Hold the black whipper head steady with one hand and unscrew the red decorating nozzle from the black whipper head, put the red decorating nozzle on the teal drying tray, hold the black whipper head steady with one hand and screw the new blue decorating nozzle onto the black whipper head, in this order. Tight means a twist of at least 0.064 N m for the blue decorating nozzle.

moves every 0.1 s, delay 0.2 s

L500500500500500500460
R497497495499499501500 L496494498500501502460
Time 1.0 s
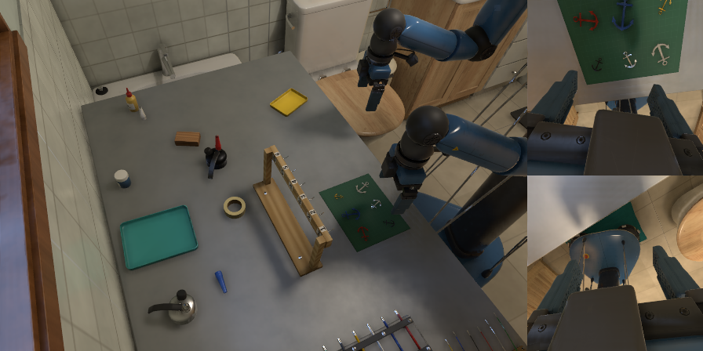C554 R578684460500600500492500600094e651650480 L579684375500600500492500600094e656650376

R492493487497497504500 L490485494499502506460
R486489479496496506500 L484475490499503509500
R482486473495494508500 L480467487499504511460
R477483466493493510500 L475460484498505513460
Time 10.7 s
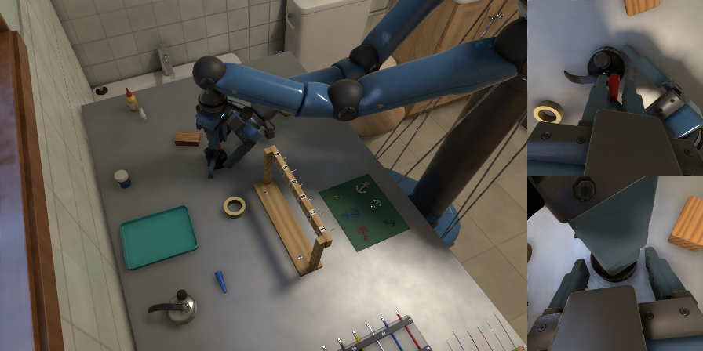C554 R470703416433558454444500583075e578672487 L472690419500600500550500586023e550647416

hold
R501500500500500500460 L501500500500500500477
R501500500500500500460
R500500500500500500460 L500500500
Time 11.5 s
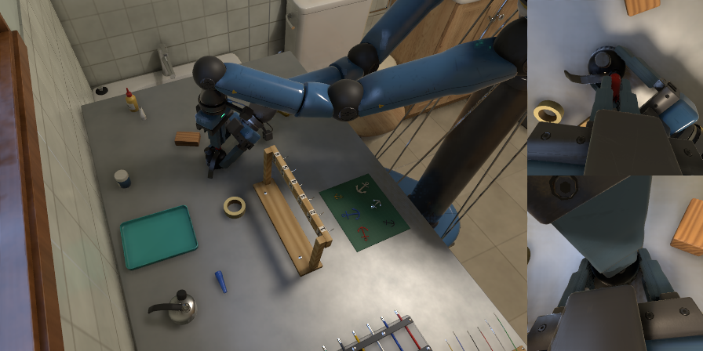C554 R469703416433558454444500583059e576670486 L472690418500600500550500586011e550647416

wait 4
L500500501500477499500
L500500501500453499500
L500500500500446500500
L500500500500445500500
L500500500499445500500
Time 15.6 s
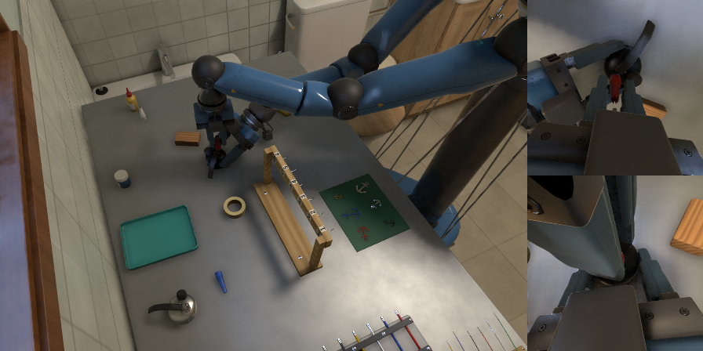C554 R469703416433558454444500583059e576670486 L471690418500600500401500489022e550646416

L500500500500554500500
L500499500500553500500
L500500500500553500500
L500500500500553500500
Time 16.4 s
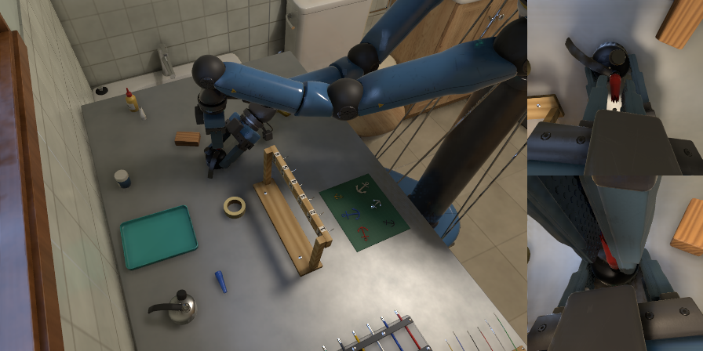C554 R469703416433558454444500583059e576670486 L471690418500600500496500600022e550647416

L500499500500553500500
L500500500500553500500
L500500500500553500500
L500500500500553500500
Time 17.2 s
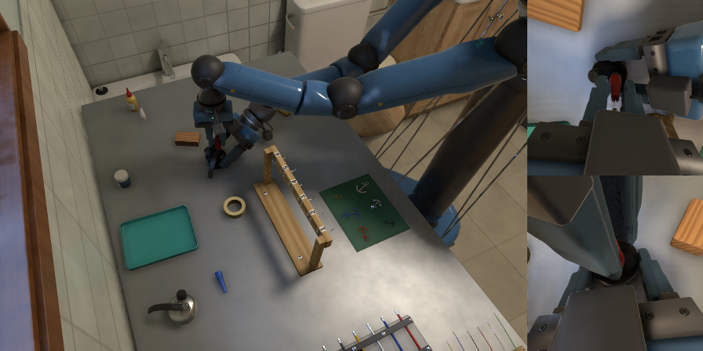C554 R469703416433558454444500583059e576670486 L471690418500600500600500497022e549646416

L500500500500553500500
L500500500500553500500
L500500500500549500478
L500500500500531500500
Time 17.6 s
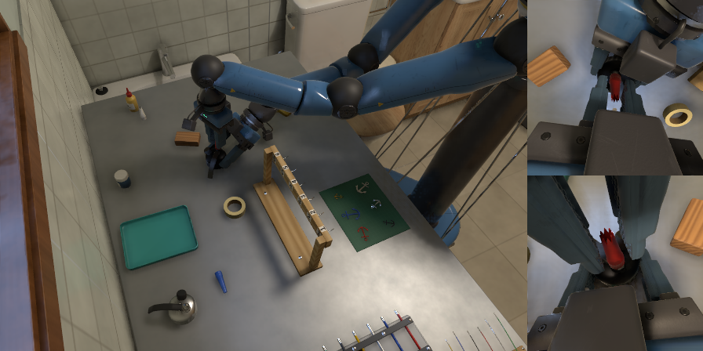C554 R469703416433558454444500583059e576670486 L471690418500600500566500424022e549646416

hold
hold
L500499500500496500500
L500499500500477500500
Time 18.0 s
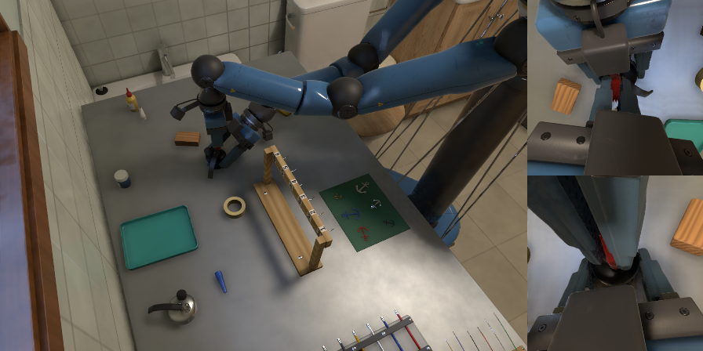C554 R469703416433558454444500583059e576670486 L471690418500600499523500403012e549646416

L500499500500457500500
L501499500500449500500
L501499500500447500500
L500499500500446500500
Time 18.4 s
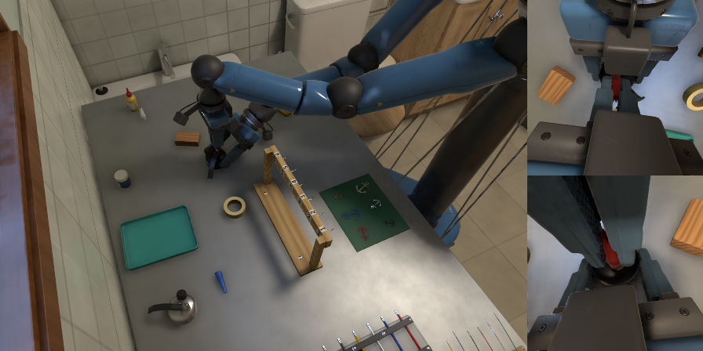C554 R469703416433558454444500583059e576670486 L471690418500600499555499416012e549646416

L500499501500447500500
L500499501500447501500
L500499501500447501500
L500499500500447500500
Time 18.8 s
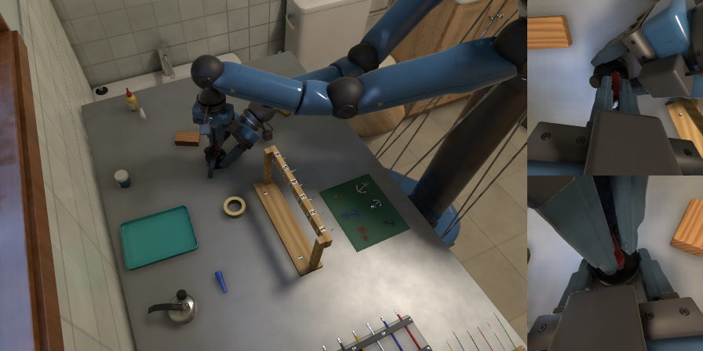C554 R469703416433558454444500583059e576670486 L471690418500600500599500483012e549646416

L500499500500447500500
L499499500500446500500
L499500500500446500500
L499499500500447501500
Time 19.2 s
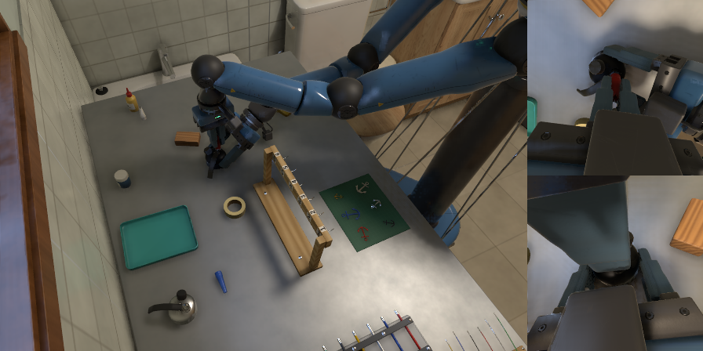C554 R469703416433558454444501583059e576670486 L471689418500600500580500560012e549646416

L500500500500447501500
L500500500500446501500
L499499500499446500500
L499499500499447500500
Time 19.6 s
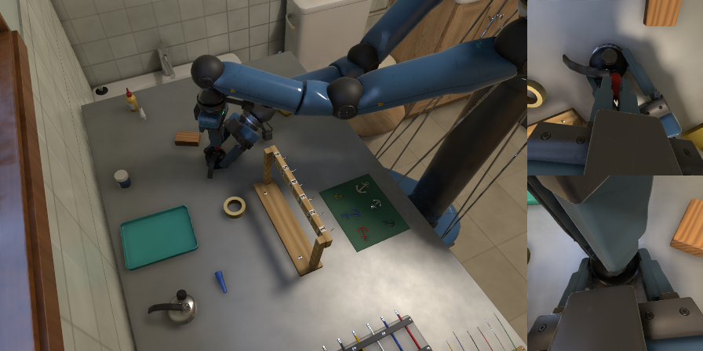C554 R469703416433558454444500583059e576670486 L471689418500600500511500599012e549646416

L499500500500447501500
L500500500500446501500
L500500499500446500500
L500500499500447500500
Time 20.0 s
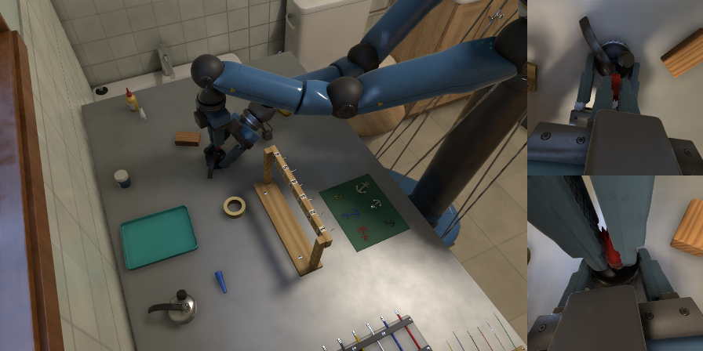C554 R469703416433558454444500583059e576670486 L471689419500600500435500576012e549646416

L500500499499447500500
L500500500499447500500
L500500500500447501500
L500500500500446501500
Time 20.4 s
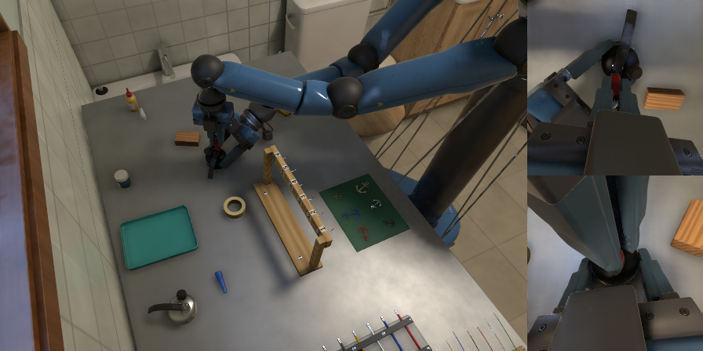C554 R469703415432558454444500583059e576670486 L471689419501600500400501503012e549645416

L500500499500446500500
L500499499500447500500
L500499500500451500510
L500500500500469500500
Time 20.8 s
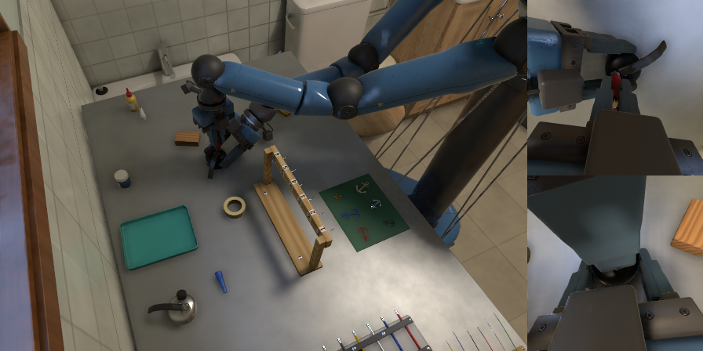C554 R469703416432557454444500583059e576670486 L471689419500600500429500429012e549646416

hold
hold
L500500500500500500500
hold
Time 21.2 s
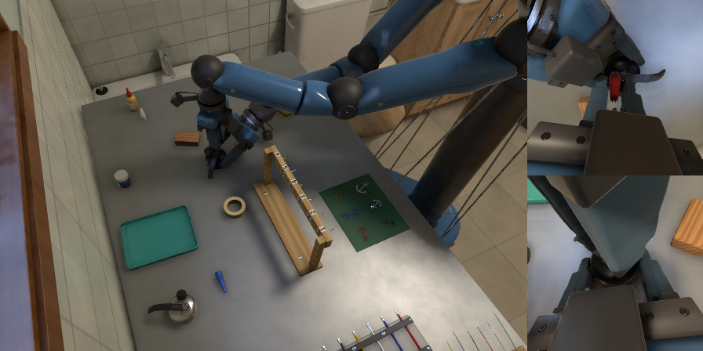C554 R469703416432557454444500583059e576670486 L471689418500600500470500405022e549646416

hold
L501499500500523500500
L501499501500546500500
L500500501500553500500
L500500500500553500500
L500500500500553500500
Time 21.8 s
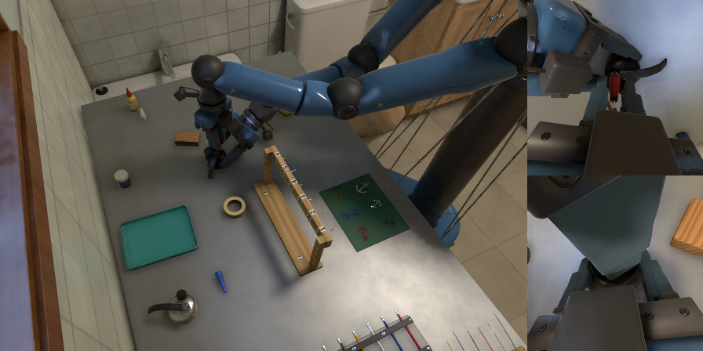C554 R469703416432558454444500583059e576670486 L471689418500600500439500420022e550646416

L500500500500553500500
L500500500500554500500
L500500500500554500500
L500500500500553500500
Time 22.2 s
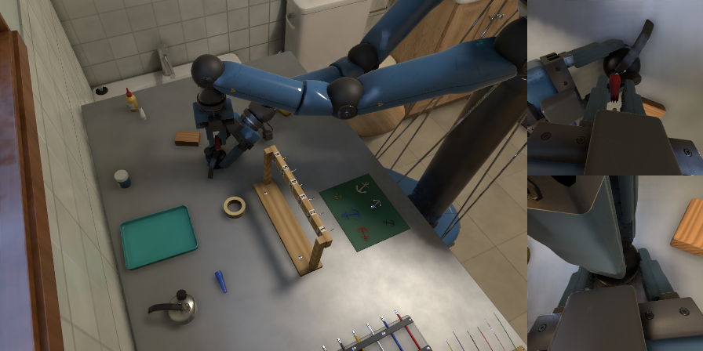C554 R469703416432558454444500583059e576670486 L471689419500600500401500490022e549646416

L500500500500553500500
L500500500500553500500
L500499500500553500500
L500499500500553500500
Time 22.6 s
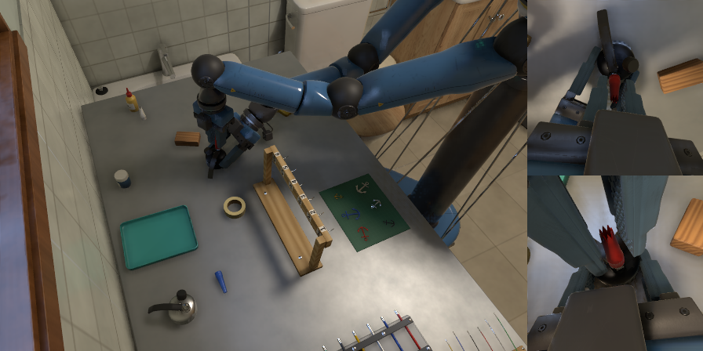C554 R469703416432558454444500583059e576670486 L471689419500600500425500566022e550646416

L500500500500553499500
L500500500500553499500
L501500500500554500500
L501500500500554500500
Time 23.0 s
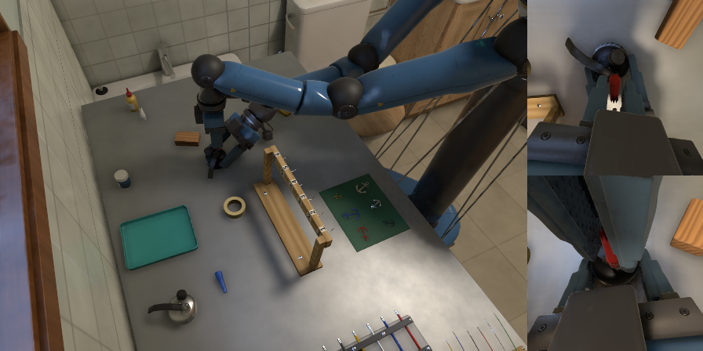C554 R469703416432558454444500583059e576670486 L471689419500600500496500600022e549645416

L500500500500553500500
L500499500500553500500
L500500500500553500500
L500500500500553500500
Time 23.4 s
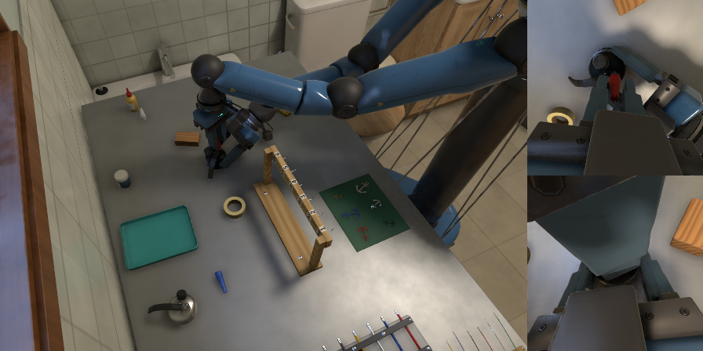C554 R469703416432558454444500583059e576670486 L471689419500600500571500571022e549646416

L500500500500553500500
L500500500500553500500
L500500500500553500500
L500500500500554500500
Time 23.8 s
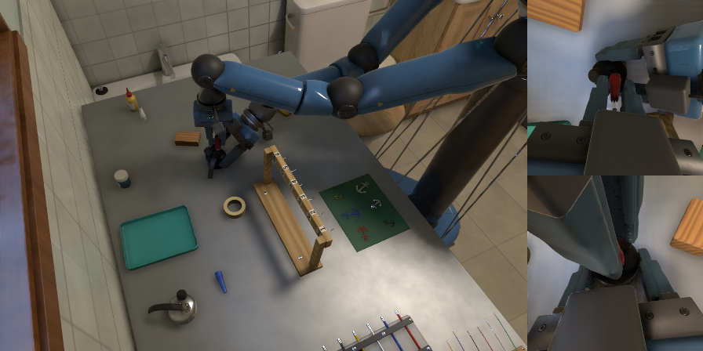C554 R469703416432558454444500583059e576670486 L471689419500600500600500497022e549646416

L500500500500554500500
L500499500500553500500
L501499500500549500479
L501500500500531500500
